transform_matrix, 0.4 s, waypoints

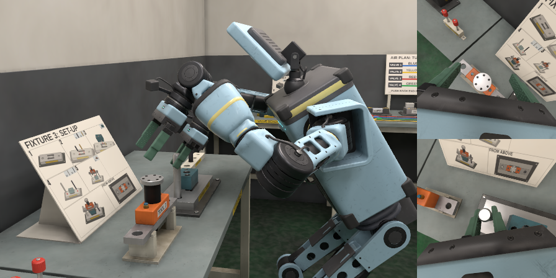R 529 176 146, 56 18 -81, 31 -95 1, 24. L 578 424 254, 59 20 -78, 33 -94 1, 110. Base. Camera 411 1386 490, 1 -98 -22, -100 -1 -1
right matrix: 0.766 0.311 0.563 0.529 0.256 -0.950 0.176 0.176 0.590 0.009 -0.808 0.146; gripper: 0.024
left matrix: 0.739 0.330 0.588 0.578 0.264 -0.944 0.198 0.424 0.620 0.008 -0.784 0.254; gripper: 0.110
base: 0.000 0.000 0.000

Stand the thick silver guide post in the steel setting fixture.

right matrix: 0.767 0.307 0.564 0.529 0.252 -0.952 0.176 0.176 0.591 0.007 -0.807 0.139; gripper: 0.012
left matrix: 0.738 0.330 0.588 0.577 0.263 -0.944 0.198 0.423 0.621 0.009 -0.784 0.254
